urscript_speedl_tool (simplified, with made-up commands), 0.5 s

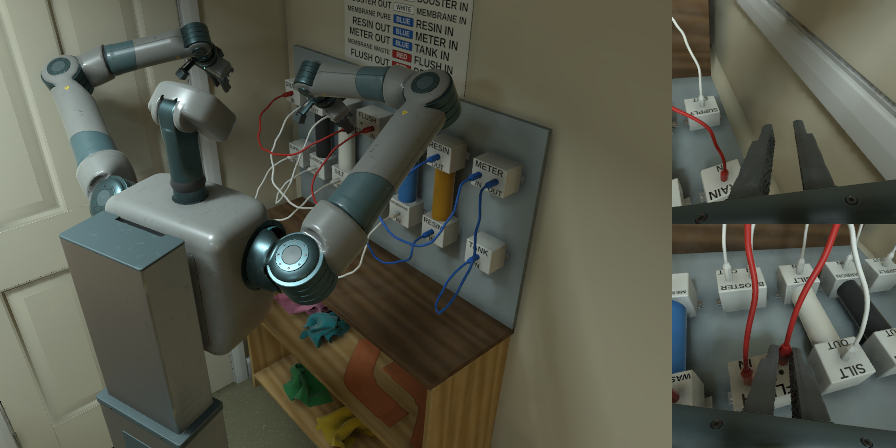R 18 604 1511, 32 71 62, -57 -38 73, 14. L -354 547 1720, 5 69 72, -82 -38 43, 24. Base. Camera 1042, -1 52 85, 100 2 0

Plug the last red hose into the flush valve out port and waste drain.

right: speedl(in_tool([-0.006, -0.002, 0.005, 0.00, 0.00, 0.00]), a=5)
right: rq_move(255)
left: speedl(in_tool([0.009, 0.007, -0.003, -0.02, 0.02, -0.04]), a=5)
left: rq_move(207)
set_base([0.000, 0.000, 0.000])
